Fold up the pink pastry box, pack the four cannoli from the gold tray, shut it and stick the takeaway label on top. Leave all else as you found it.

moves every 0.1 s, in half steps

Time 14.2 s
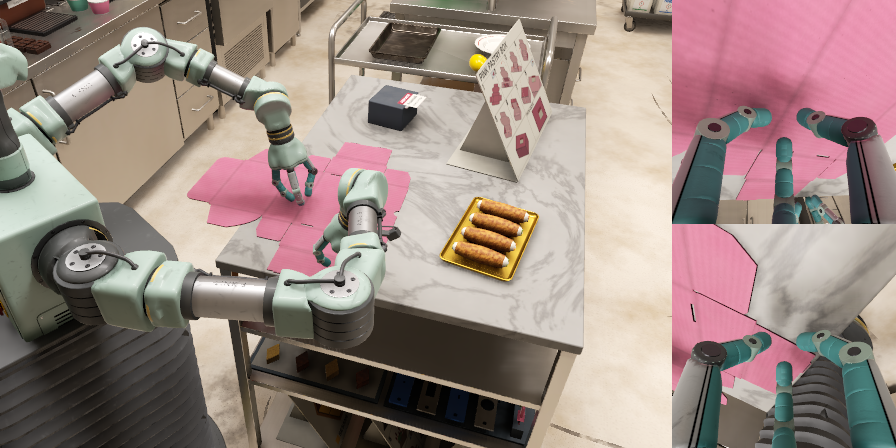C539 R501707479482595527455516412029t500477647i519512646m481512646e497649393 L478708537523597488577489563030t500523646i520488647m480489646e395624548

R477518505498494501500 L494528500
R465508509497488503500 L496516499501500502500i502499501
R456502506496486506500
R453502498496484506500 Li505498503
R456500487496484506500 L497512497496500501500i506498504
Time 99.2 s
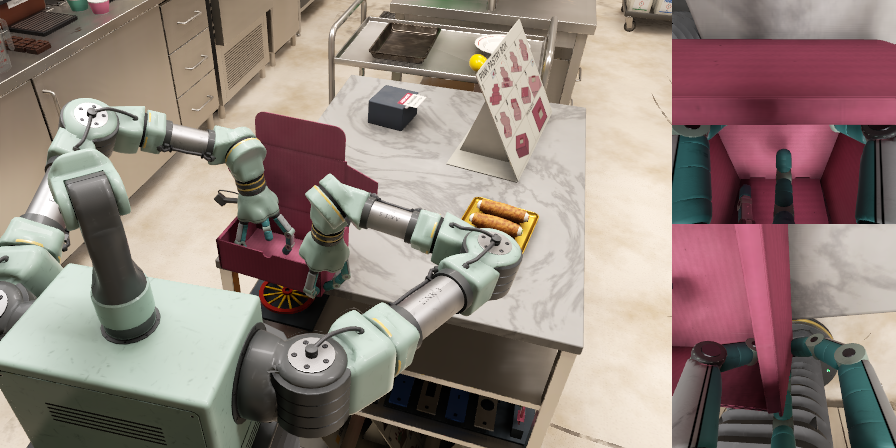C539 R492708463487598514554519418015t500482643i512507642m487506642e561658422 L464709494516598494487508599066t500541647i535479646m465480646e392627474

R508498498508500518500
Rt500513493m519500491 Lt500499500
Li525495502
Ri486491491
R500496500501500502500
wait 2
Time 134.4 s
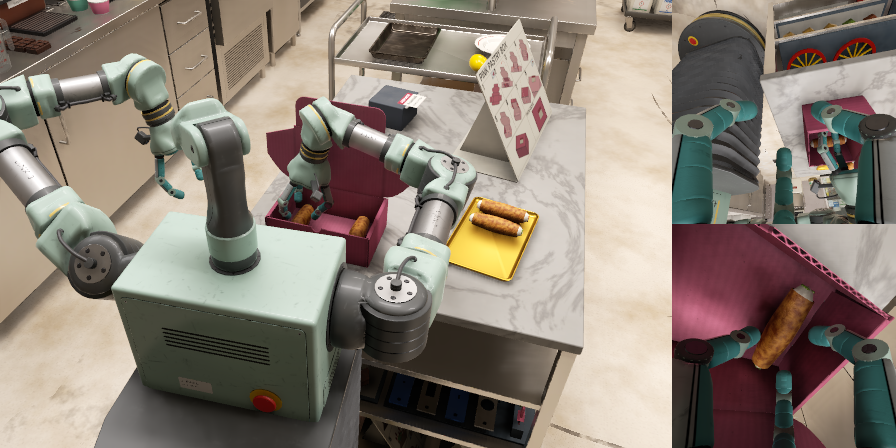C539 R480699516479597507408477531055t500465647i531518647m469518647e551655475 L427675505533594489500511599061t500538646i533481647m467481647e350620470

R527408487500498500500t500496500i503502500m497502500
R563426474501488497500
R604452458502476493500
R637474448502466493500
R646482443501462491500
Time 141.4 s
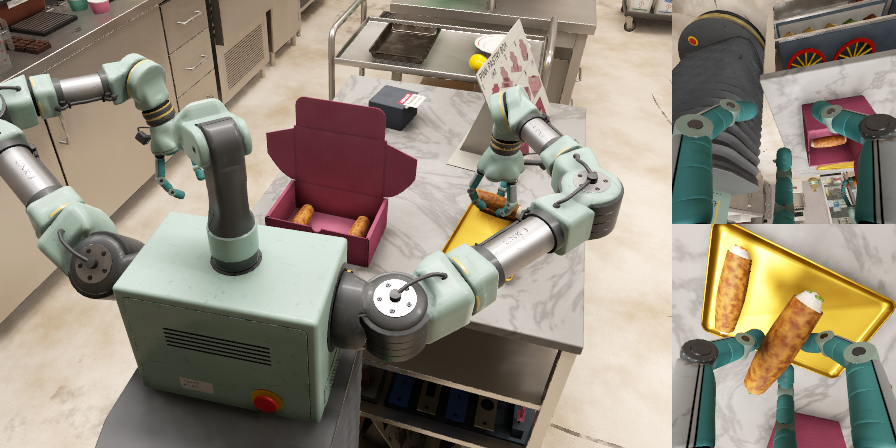C539 R584689507504600507439508421036t500470646i520514645m480514645e598635434 L427675504533594489500511599061t500538646i533481647m467481647e350620470

R397446420499550503500
R387456423497548503500
R381462431497548505500
R377472449497550505500
R374480473497554505500
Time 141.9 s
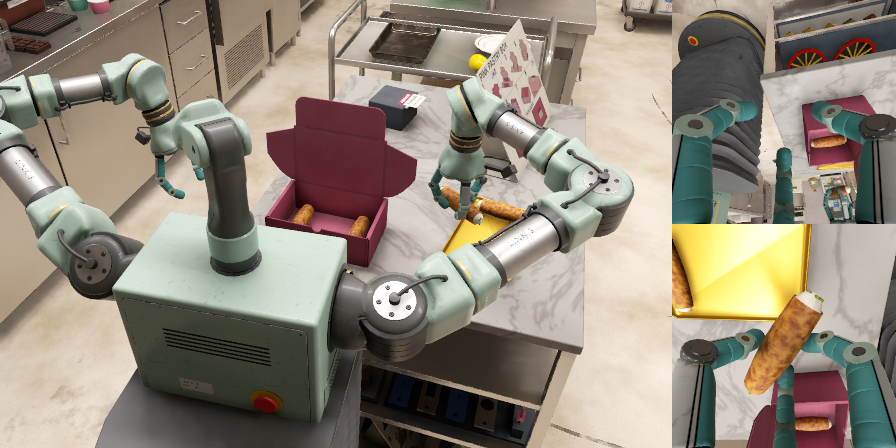C539 R559680492504600505414506450036t500470646i520514645m480514645e598632432 L427675504533594489500511599061t500538646i533481647m467481647e350620470

R368490502496556506500
R366496526497554505500
R364498539497552505500
R363500544499548503500
R365502543499546503500
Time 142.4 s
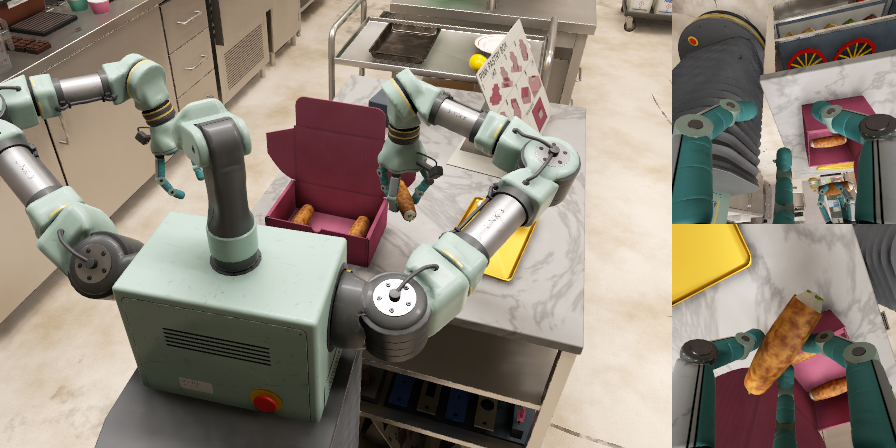C539 R530679497502600502401503488036t500470646i520514645m480514645e583632453 L427675505533594489500511599061t500538646i533481647m467481647e350620470

R365506543499544503500
R367508544499542504500
R368512546499542504500
R368514548501540504500
R376516546501536504500
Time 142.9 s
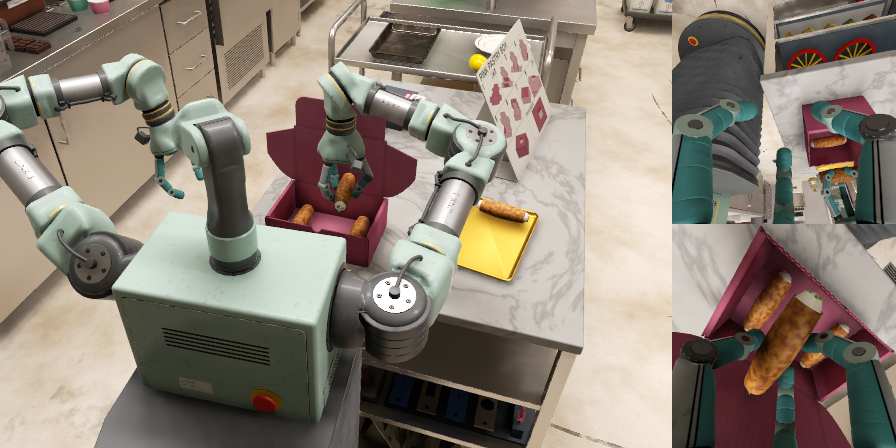C539 R500681508501600500402501521036t500470646i520514645m480514645e558635471 L427675505533594489500511599061t500538646i533481647m467481647e350620470

R415512529501524502500
R460506513501512502500
hold
hold
hold
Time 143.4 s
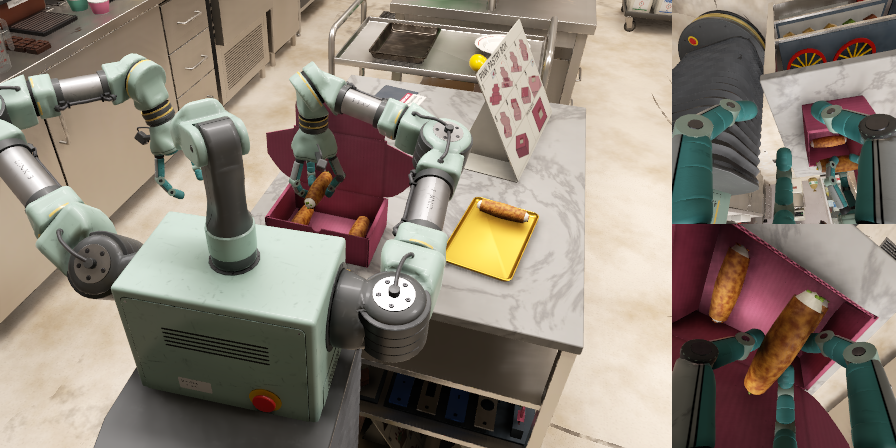C539 R489683512500600500405500532036t500470646i520514645m480514645e548637475 L427675504533594489500511599061t500538646i533481647m467481647e350620470

hold
hold
R501542497
R501586497
R503614497
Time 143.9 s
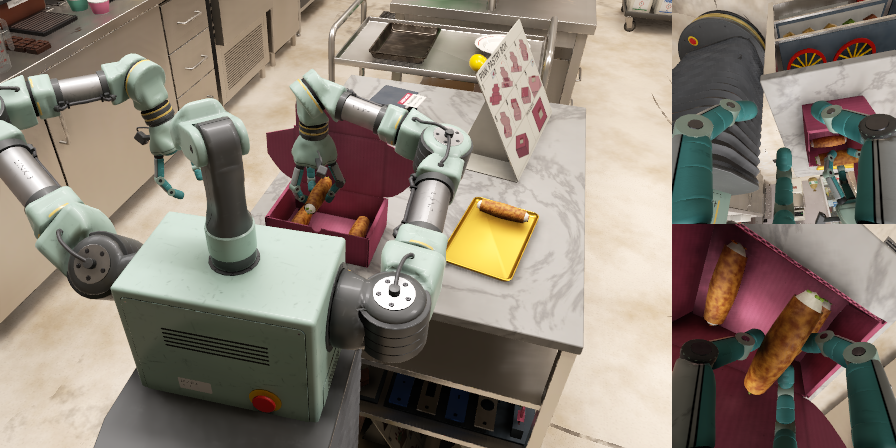C539 R488690512500600500405500532036t500470646i520514645m480514645e548642476 L427675504533594489500511599061t500538646i533481647m467481647e350620470

R501608497
R501582497
R501560496t500509497
R501530497t500506498i499497499m500497499
Rt500500499i506501501m494501501
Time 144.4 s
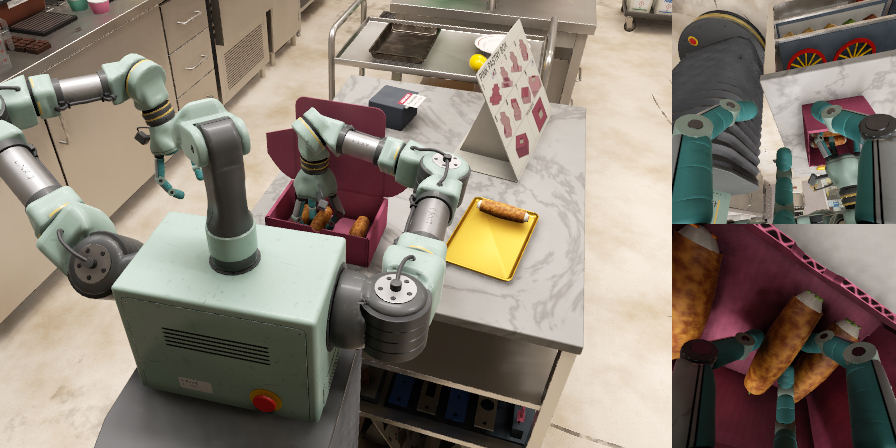C539 R488708512500600500405500532036t500470646i520514645m480514645e549654476 L427675504533594489500511599061t500538646i533481647m467481647e350620470

Rt500496500i510503502m490503502
Rt500495500i510504502m490504502
Rt500496500i509503501m491503501
Rm493503501
Rm498501500
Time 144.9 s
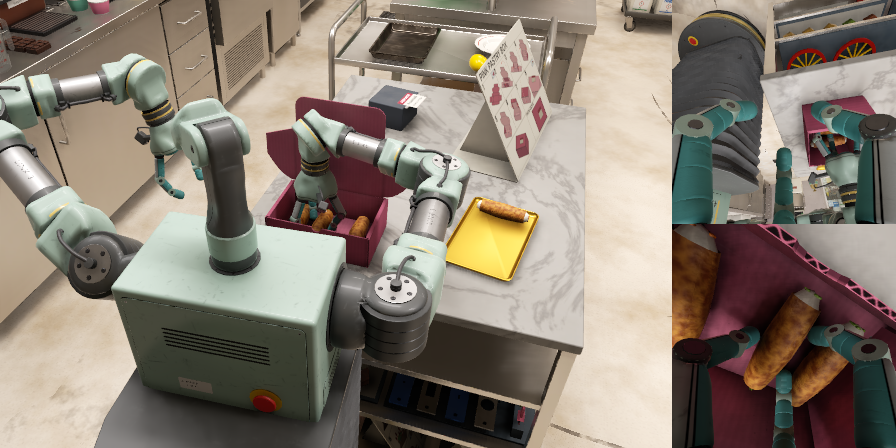C539 R488708512500600500405500532055t500464646i531517647m469518647e549655476 L427675504533594489500511599061t500538646i533481647m467481647e350620470

Rt500501500i499500500m501500500
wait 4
R503498497
hold
hold
R503482497
R504462499
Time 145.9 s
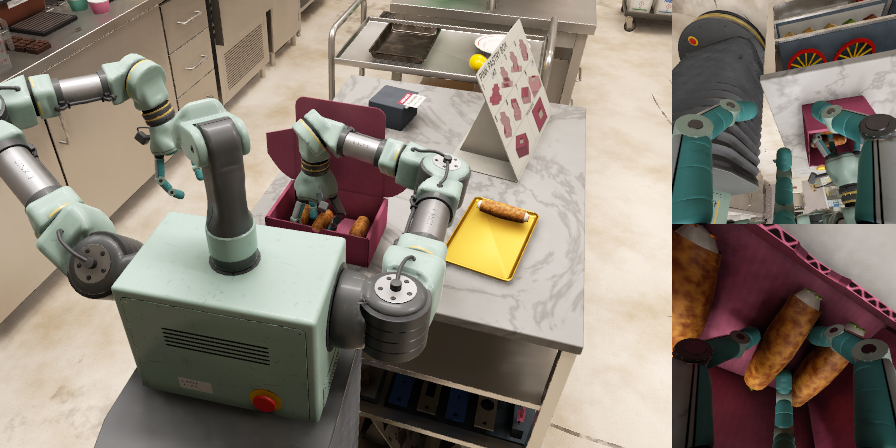C539 R489708512500600500405500532054t500465646i530518647m469518647e549654476 L427675505533594489500511599061t500538646i533481647m467481647e350620470

R504438499
R502424499
R501410497
R508408493500498500500t500496500i504502500m497502500
R552428477501486497500
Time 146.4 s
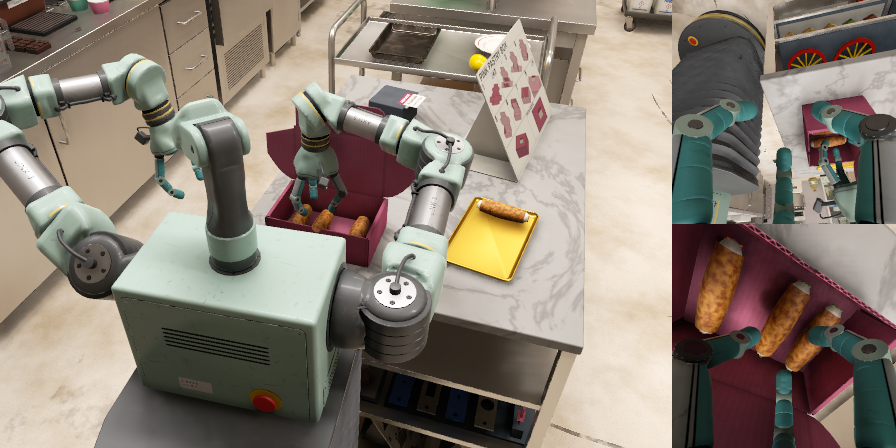C539 R489692512500600500405500531055t500465646i531518647m469518647e549643475 L427675505533594489500511599061t500538646i533481647m467481647e350620470

R600454460503474495500i503502500
R636474446503464495500
R647482442503458495500
R647486442500456494500
R646488443500454494500
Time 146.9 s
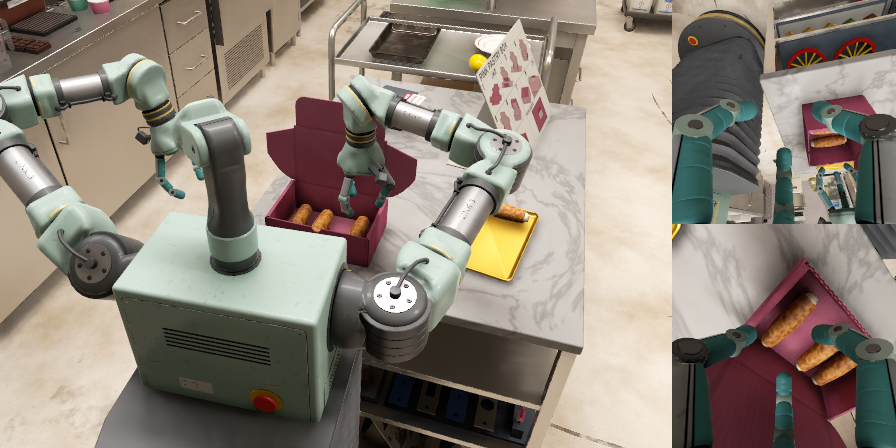C539 R516685502503600503400503506061t500461646i534520647m467519647e573636462 L427675504533594489500511599061t500538646i533481647m467481647e350620470

R646488445502452493500
R647490447502450493500
R647494449503446491500
R644498456503442491500
R639502483503438491500
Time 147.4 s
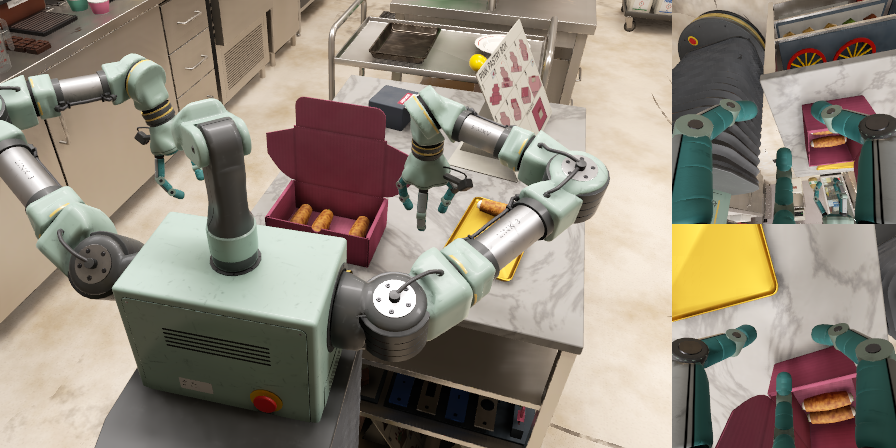C539 R548684491507600507406509467061t500461646i534520647m466519647e595632438 L427675504533594489500511599061t500538646i533481647m467481647e350620470

R635504514503438491500
R632510550503440491500
R625514576503444491500
R618516594503446491500
R609516606503450491500
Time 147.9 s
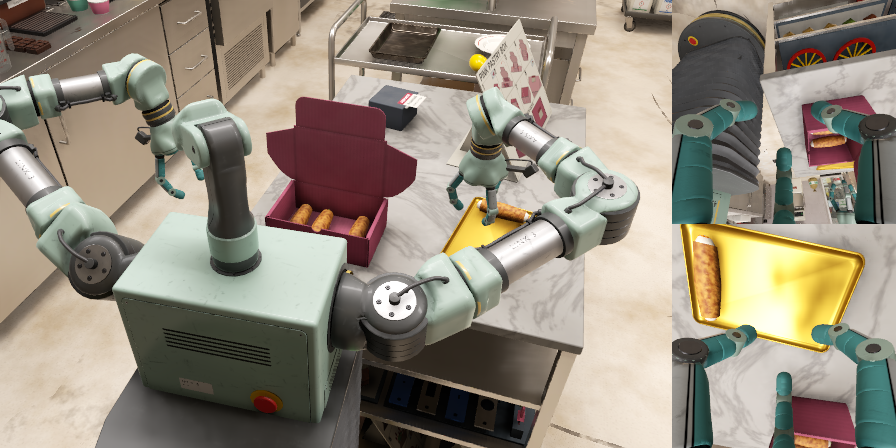C539 R577686502508599512430515430061t500461646i534520647m466519647e600633429 L427675504533594489500511599061t500538646i533481647m467481647e350620470

R603518612504452492500
R592518609504456492500
R562514577503470495500
R529506539
hold
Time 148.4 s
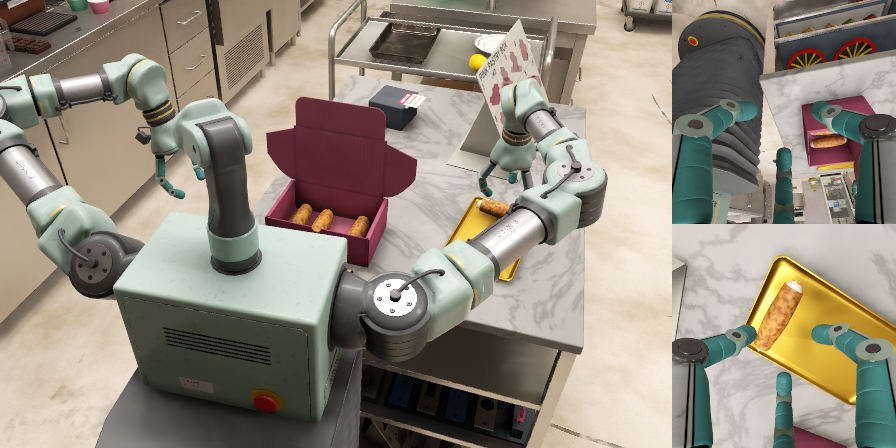C539 R596690521508598515453517413061t500461646i534520647m466519647e594635441 L427675505533594489500511599061t500538646i533481647m467481647e350620470

hold
hold
R497498499502500499500
hold
R499516503502498499500
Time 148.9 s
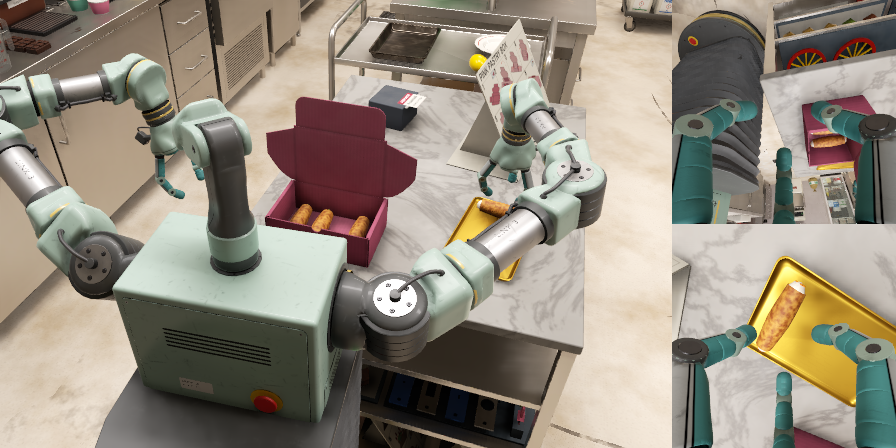C539 R595690521509598516453519413061t500461646i534520647m466519647e594635441 L427675504533594489500511599061t500538646i533481647m467481647e350620470

R499550509
R500574513500498500500
R502576514500498500500
R504562511
R504552507
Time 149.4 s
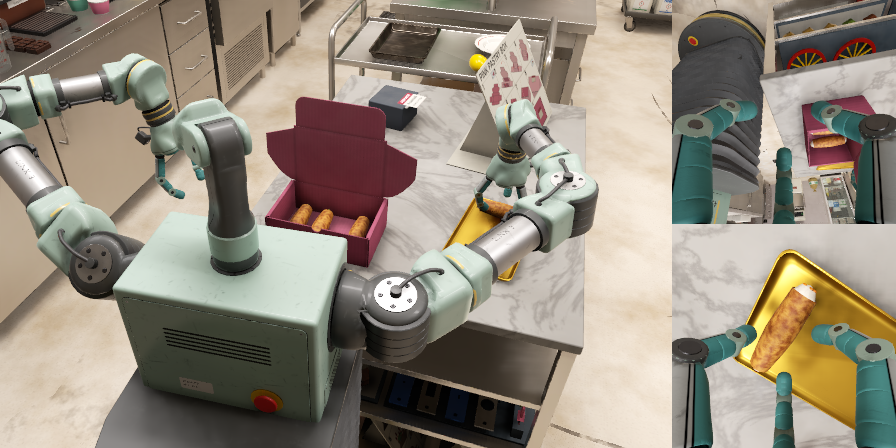C539 R596703524508598516455518413061t500461646i534520647m466519647e593643444 L427675505533594489500511599061t500538646i533481647m467481647e350620470

R503538503
R503522501
hold
hold
Rt500508500i493496500m507496500
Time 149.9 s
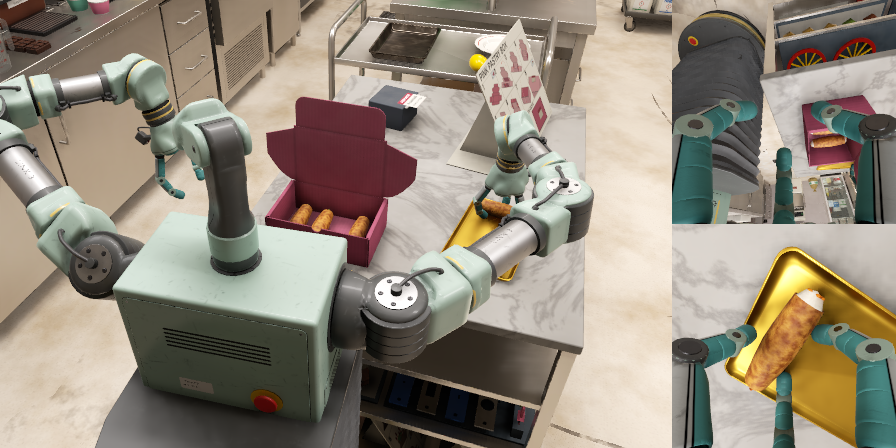C539 R596709525508598517455519413061t500461646i534520647m466519647e593646444 L427675504533594489500511599061t500538646i533481647m467481647e350620470

Rt500511500i490494500m510494500
Rt500511500i490494500m510494500
Rt500503500i495497499m505497499
Rt500505498i493496497m507496497
R499498496t500507497i491494496m509494496
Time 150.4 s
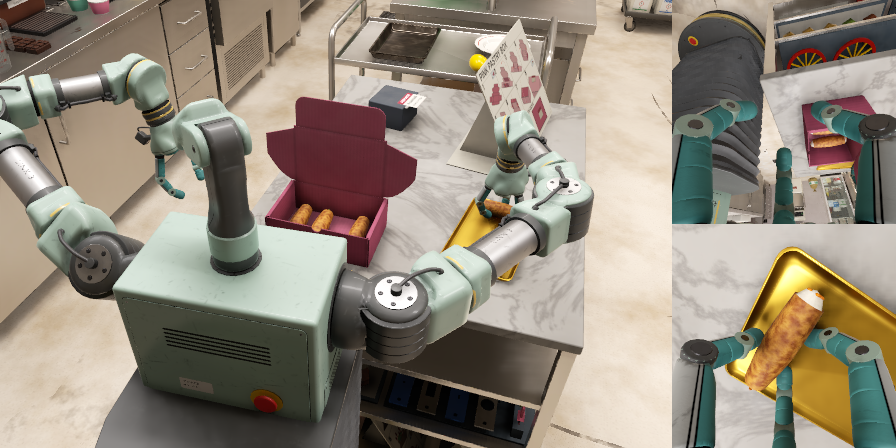C539 R596709525509598517455519413043t500469647i525515646m476515646e593646444 L427675504533594489500511599061t500538646i533481647m467481647e350620470

hold
Rt500510497i491494497m509494497
hold
hold
Rt500510497
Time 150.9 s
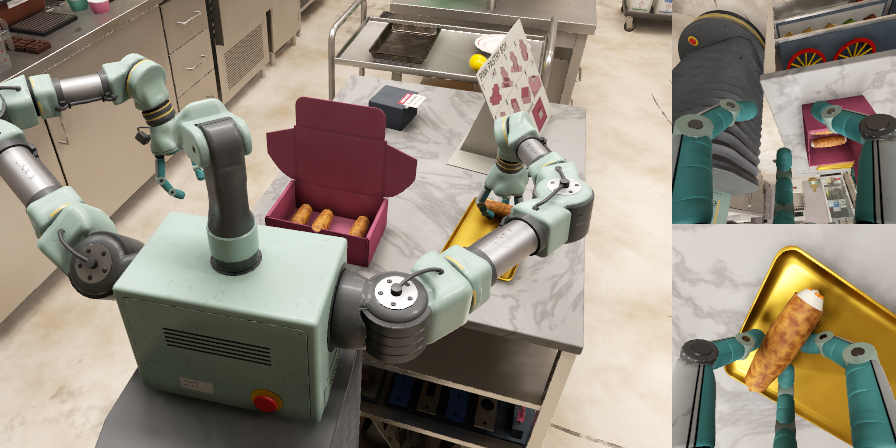C539 R596709525508598517455519413035t500470646i519514645m481514645e593646444 L427675504533594489500511599061t500538646i533481647m467481647e350620470

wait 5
R497496499
hold
hold
hold
R499464496
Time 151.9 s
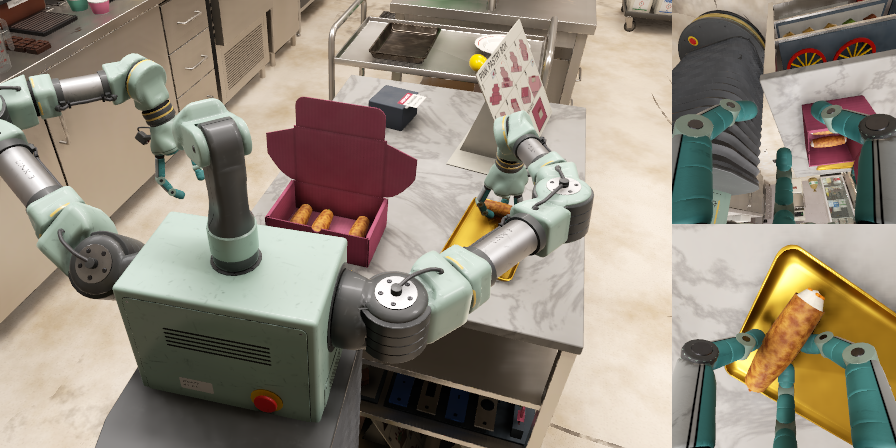C539 R596709525508598517455519413035t500471646i519514645m481514645e593646444 L427675504533594489500511599061t500538646i533481647m467481647e350620470

R498432494500502500500
R493406490501510502500
R483406478499522503500
R459416452499534504500
R436428424497540505500
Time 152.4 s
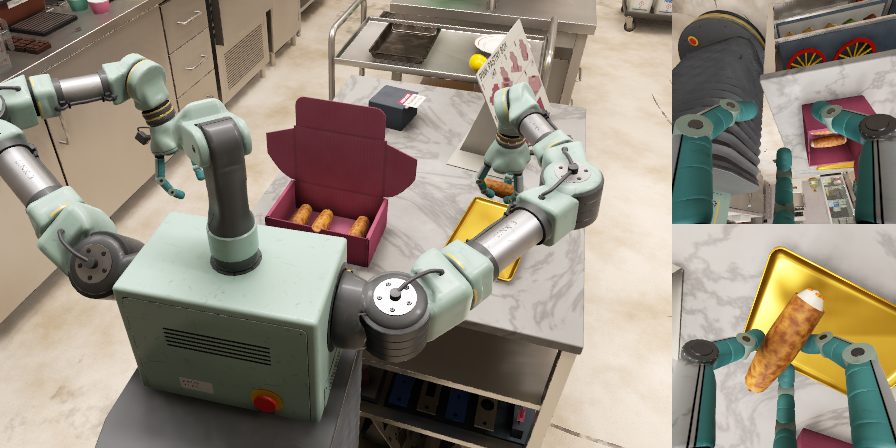C539 R592691520509598515442518420035t500471646i519514645m481514645e594637442 L427675505533594489500511599061t500538646i533481647m467481647e350620470

R416444403497542505500
R406454398496540506500
R398462398496538508500
R393468402496538508500
R387474408496540508500
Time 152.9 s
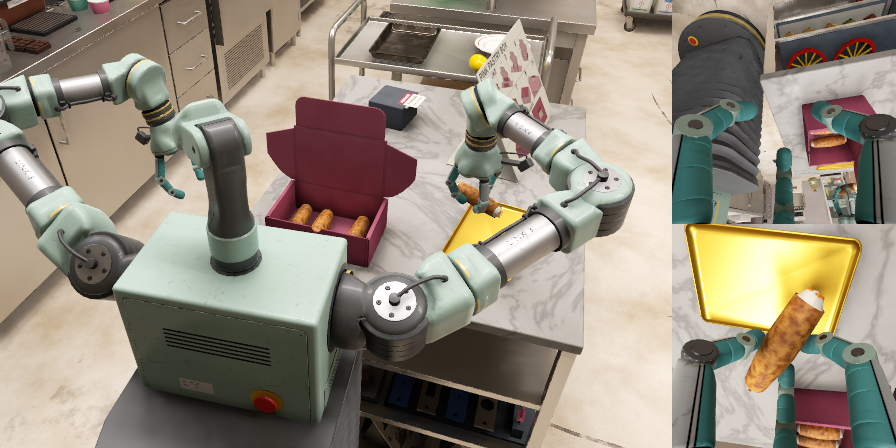C539 R570682499509599511420514441034t500471646i519514645m481514645e599631431 L427675504533594489500511599061t500538646i533481647m467481647e350620470

R380476421496542506500
R377482449496548508500
R372488482496552508500
R370496512495558510500
R367500532495558510500
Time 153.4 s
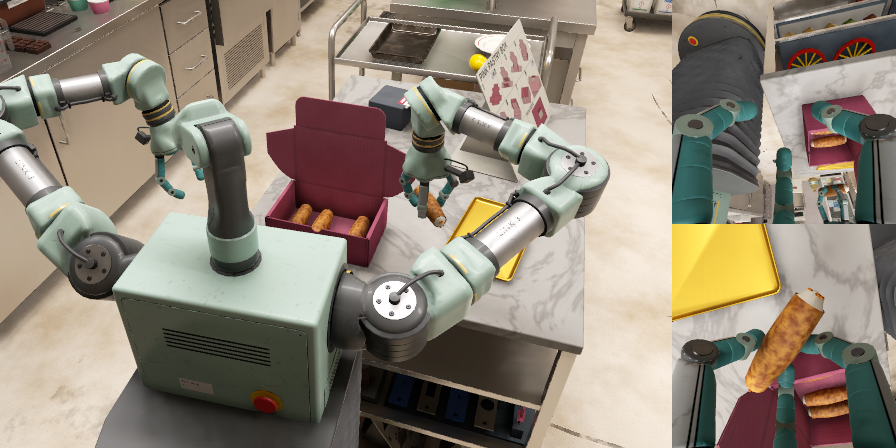C539 R543679493507600506403508476034t500471646i519514645m481514645e593630441 L427675504533594489500511599061t500538646i533481647m467481647e350620470

R366504541497556509500
R365504543496554508500
R363508546498552507500
R364512548498548507500
R367516549499546509500
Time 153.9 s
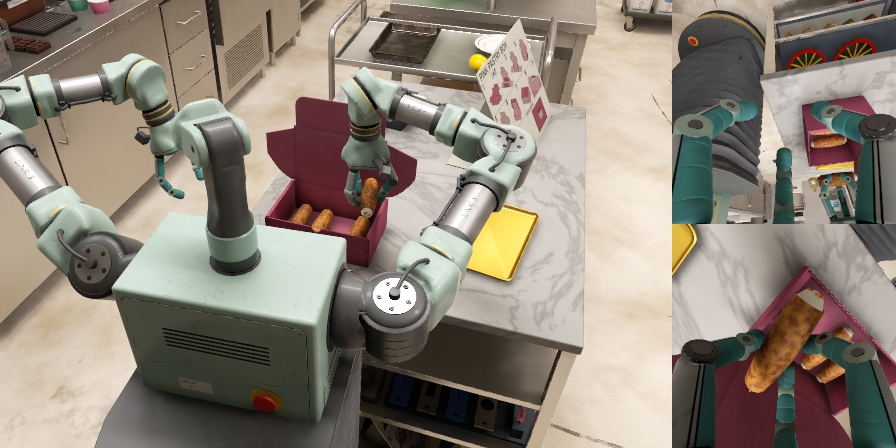C539 R515681502503600501401503512034t500471646i519514645m481514645e571633463 L427675504533594489500511599061t500538646i533481647m467481647e350620470

R374516546500542506500
R414512532499530504500
hold
hold
hold
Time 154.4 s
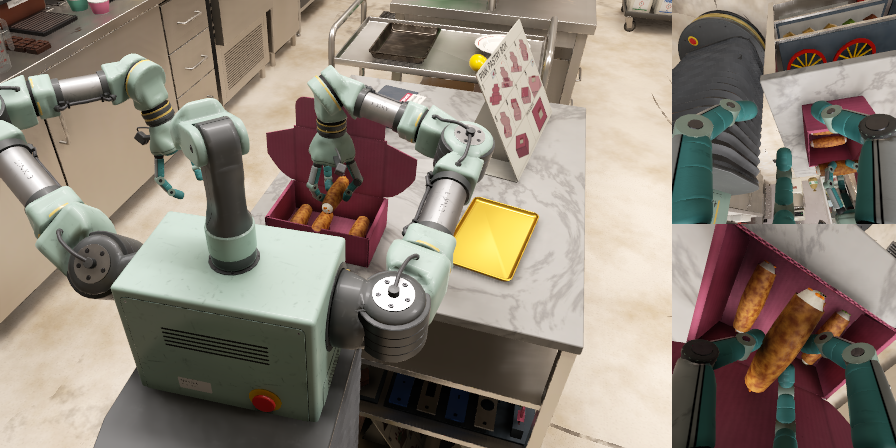C539 R498684509501600500405501532034t500471646i519514645m481514645e556637472 L427675504533594489500511599061t500538646i533481647m467481647e350620470

R503498497
hold
hold
hold
R501498497
R503498497
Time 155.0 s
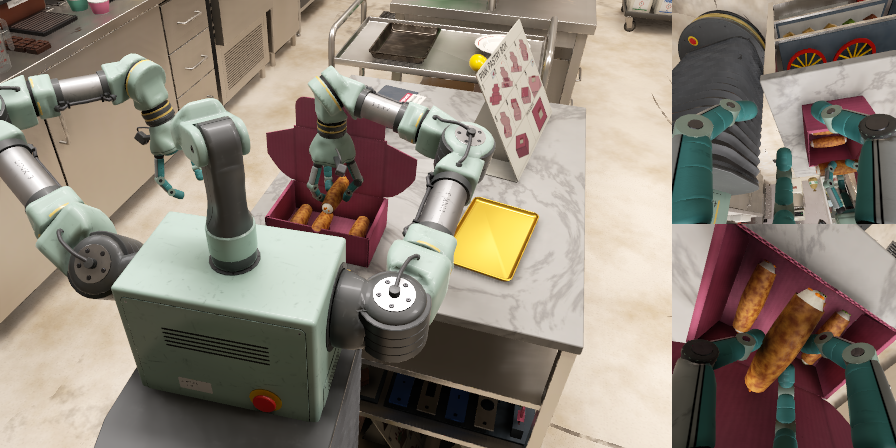C539 R498684509501600500405501532034t500471646i519514645m481514645e557637472 L427675505533594489500511599061t500538646i533481647m467481647e350620470

hold
hold
hold
R501542497
R501586497
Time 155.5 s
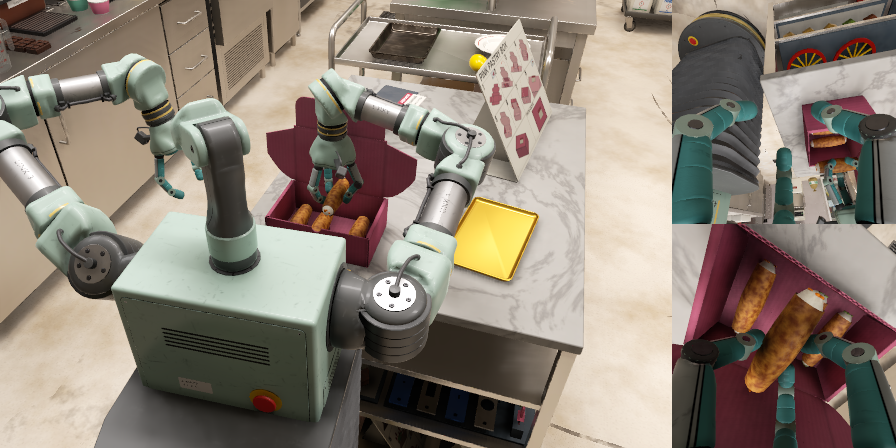C539 R498688509501600500405501532034t500471646i519514645m481514645e557638472 L427675504533594489500511599061t500538646i533481647m467481647e350620470

R503616497
R504608499
R501584497
R499558498t500509497
R499530498t500506498i499496499m501497499
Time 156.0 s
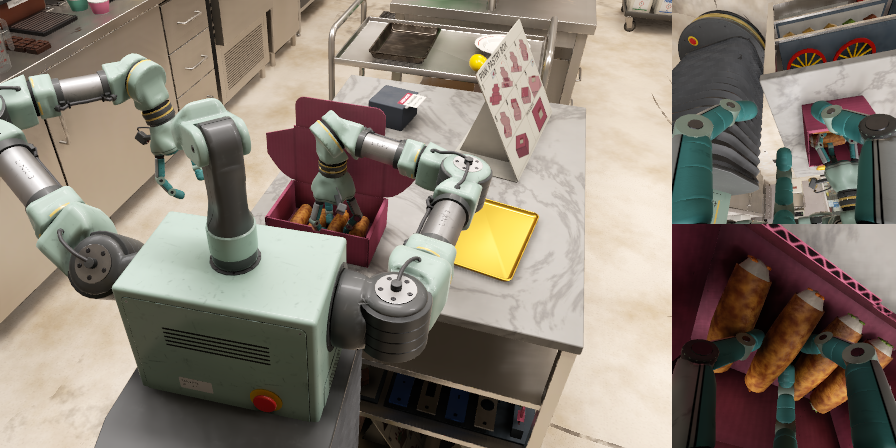C539 R498708509500600500405500532034t500471646i519514645m481514645e558653472 L427675505533594489500511599061t500538646i533481647m467481647e350620470

R501512497t500499500i506501501m494501501
Rt500495500i511503502m489503502
Rt500494500i512504502m488504502
Rt500495500i511504501m489504501
Ri508503501
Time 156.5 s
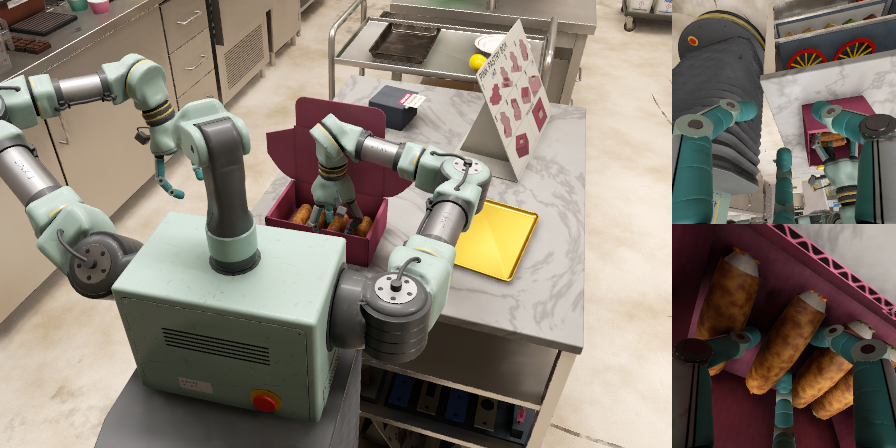C539 R498709509501600500405501532055t500465646i531518646m469518647e558654472 L427675505533594489500511599061t500538646i533481647m467481647e350620470

Rt500497500
Rm499500500
Ri501501500m501500500
Rt500500501i499500500
Ri498500500m502499500
Ri497499500
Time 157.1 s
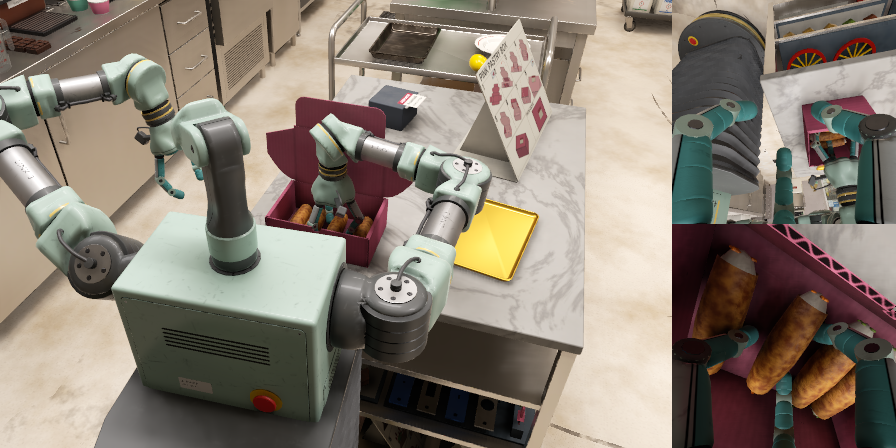C539 R498709509500600500405500532059t500463647i534519647m468518646e558654472 L427675504533594489500511599061t500538646i533481647m467481647e350620470

Rt500501500i497499500m502499500
hold
hold
hold
R503496497
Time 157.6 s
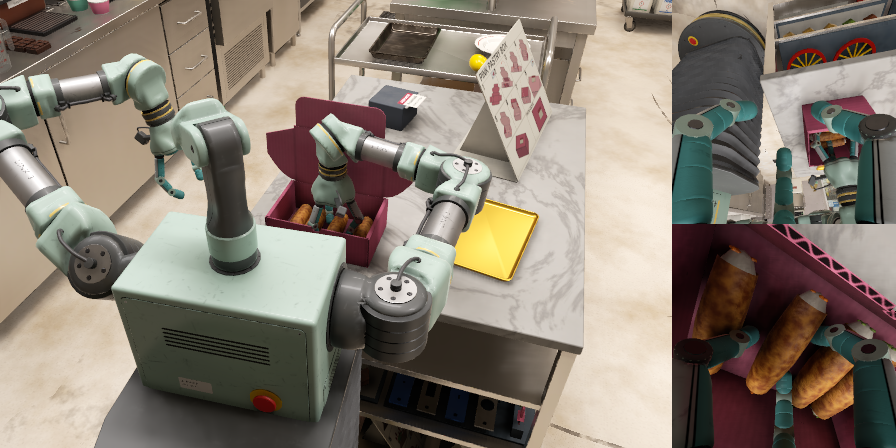C539 R498709509501600500405500532055t500464647i531518647m470518646e558654472 L427675504533594489500511599061t500538646i533481647m467481647e350620470

hold
hold
hold
R503480497501500502500
R503460497
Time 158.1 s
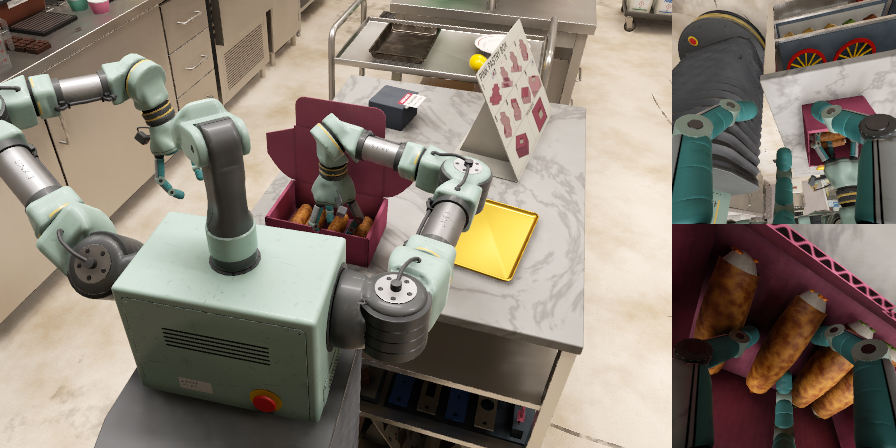C539 R498709509500600500405500532055t500464647i531518647m470518646e558654472 L427675505533594489500511599061t500538646i533481647m467481647e350620470

R503436497
R503422495
R501406497
R501404497
R501430497
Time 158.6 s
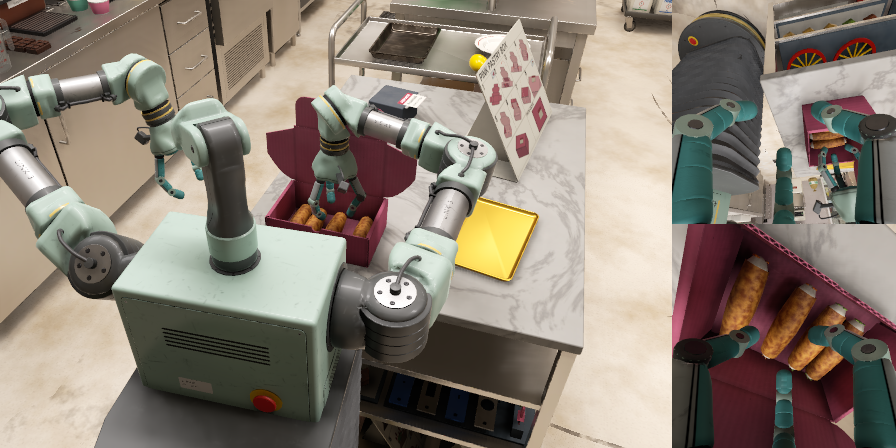C539 R499692509500600501405500532055t500464647i531518647m470517646e558642472 L427675504533594489500511599061t500538646i533481647m467481647e350620470

R501464496
hold
hold
hold
R515496489504480501500t500498499i502501499m497501500 L523496518495500483500t500504500i504498500m496498500
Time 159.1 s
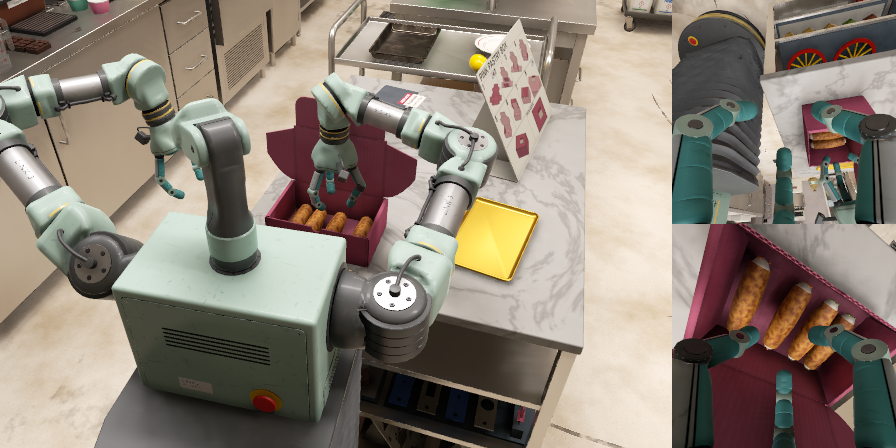C539 R499687509500600500405500531055t500464647i531518647m470517646e558639472 L427675505533594489500512599061t500538646i533481647m467481647e350620470

R527494481509458501500 L544494540490502463500t500510500i508495500m492495500
R538492475511444503500t500498500i502501500 L561494558486502450500t500509500i508495500
R540494473511440503500m499501500 L564494562485504446500
R540492473511440503500 L564494562484502444500
R539492471513438502500 L561494558485502448500
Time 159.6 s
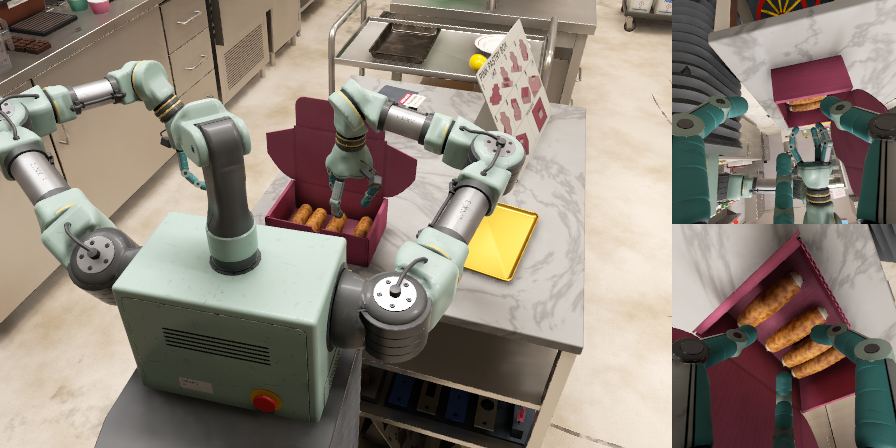C539 R506686504496600508401497489060t500462647i533519647m467519646e568638466 L441673517564573478508522597079t500548646i541476647m459476647e353629478

R540492473513438502500 L542496539490500463500
R539492471513440502500 L521496519m499500500
R540492473511440503500
R537492471511440503500
R538492473511440503500 L501498496502500499500
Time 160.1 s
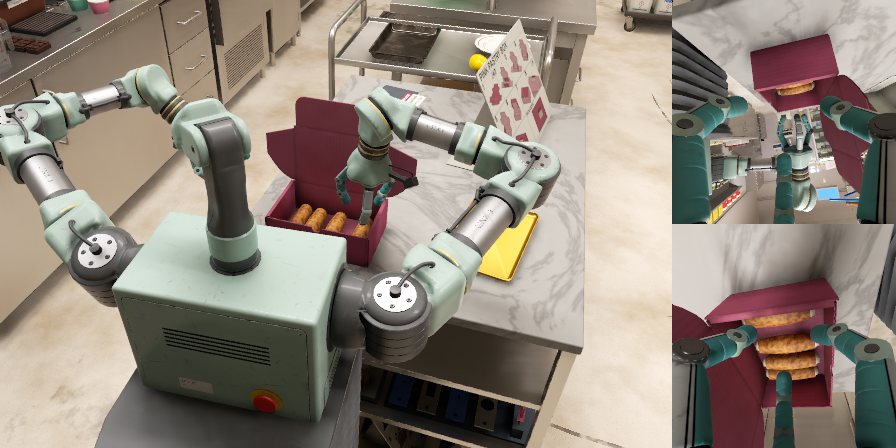C539 R514685498489598515417499445060t500462647i533519647m467519646e580638457 L445673521573564476511524596080t500548646i541476647m459476647e356634482

R538492475511440503500
R540492475511440503500 L501498497
R540492475511440503500
R540492473513438502500
R538492473514438504500
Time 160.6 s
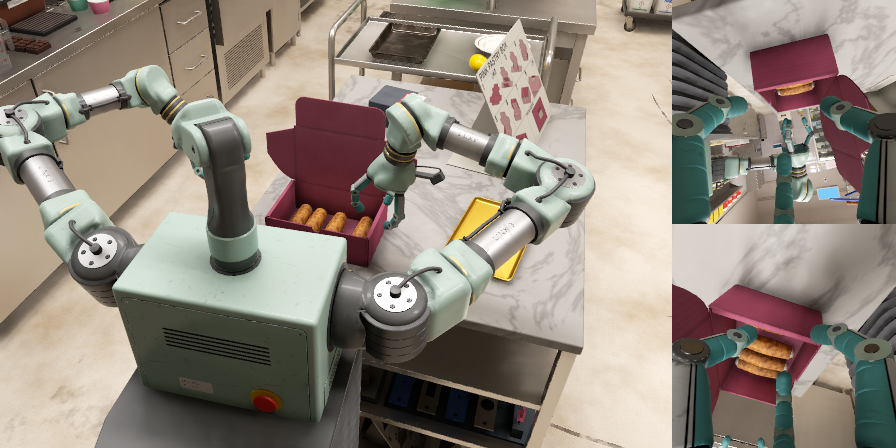C539 R523684493480597517451505413060t500462647i533519647m467519646e591639446 L445673521573564476511523597080t500548646i541476647m459476647e356634481

R538494473511438503500
R538494475511440503500
R538494475511440503500
R538492475513440502500
R538492473513438502500
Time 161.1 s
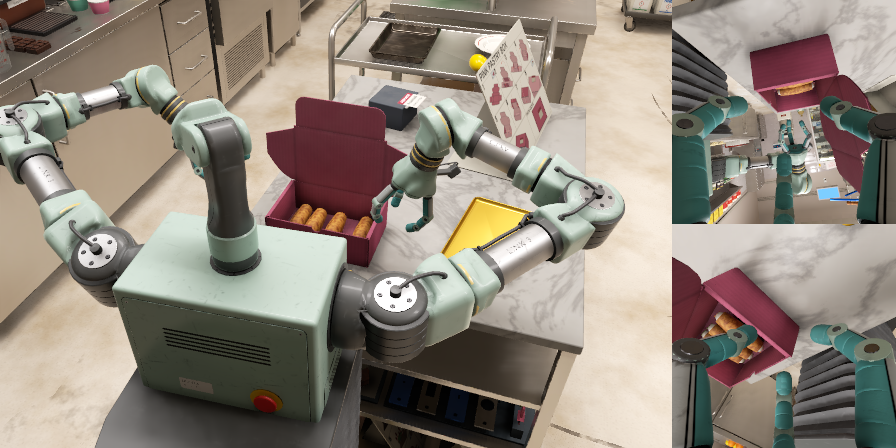C539 R531683488471595514495513401060t500462647i533519647m467519646e599641435 L445673521573564476511523597080t500548646i541476647m459476647e356634482

R536492476511442503500
R526494481507460502500
hold
R503498497502494499500
R499498498
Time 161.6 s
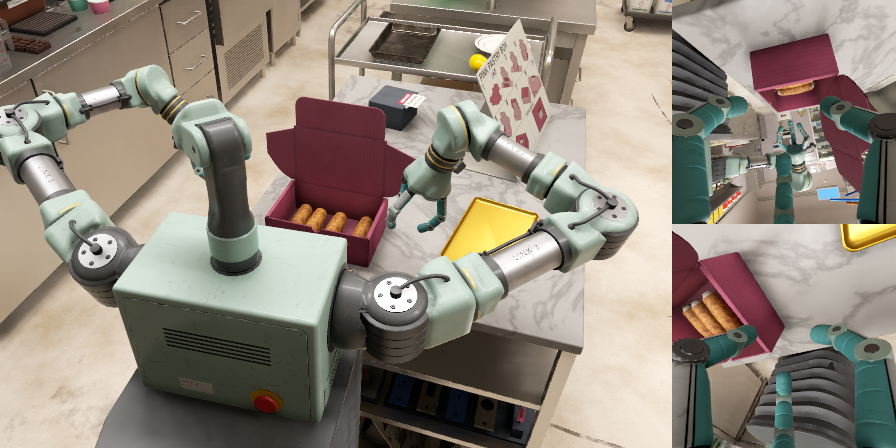C539 R535682485467594511517517403060t500462647i533519647m467519646e602641429 L445673521573564476511523597080t500548646i541476647m459476647e356634482

hold
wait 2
L501496496
L503496495
hold
hold
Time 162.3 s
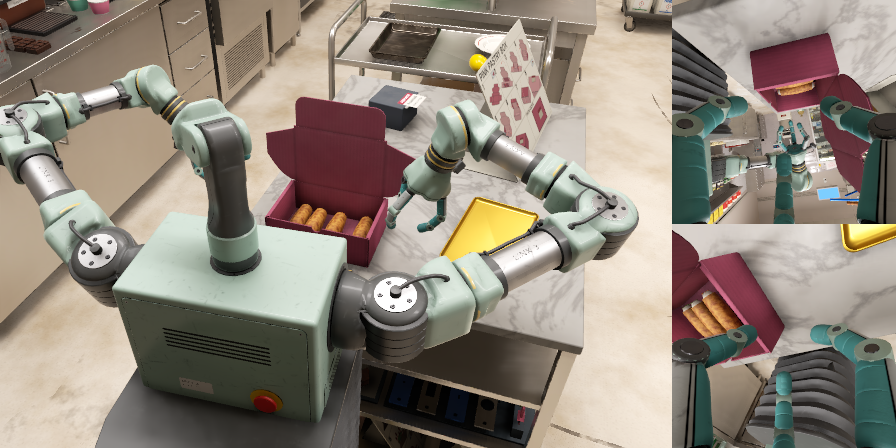C539 R535682485467594511517518403060t500462647i533519647m467519646e602641429 L445673521573564476511523597080t500548646i541476647m459476647e356634481

hold
R475520527 L523508533
R452540553 L547516567498500501500
R444552556498500501500 L564518582
R455548537 L566510569e587498556
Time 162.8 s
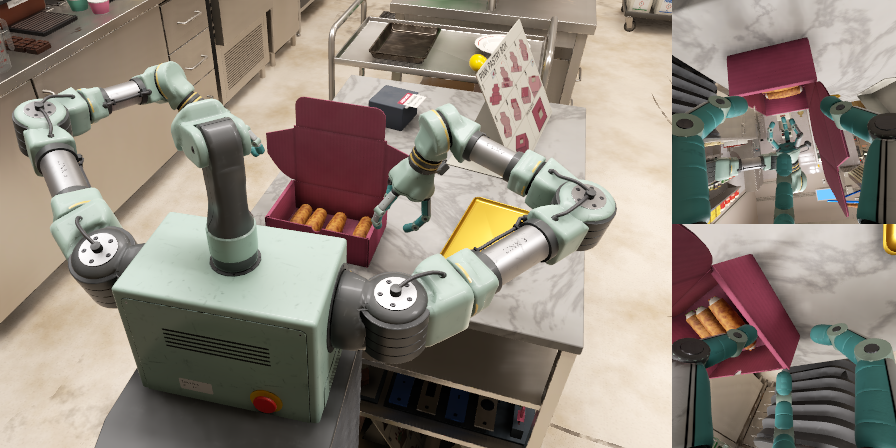C539 R528689493467594510517517403060t500462647i533519647m467519646e598644437 L453676532572564475512525596080t500548646i541476647m459476647e365634489

R474538510500502500500 L562500531
R486530496 L556494499
R496528493 L537494486502500499500
R499532496 L517496488
R499532498 L500500481
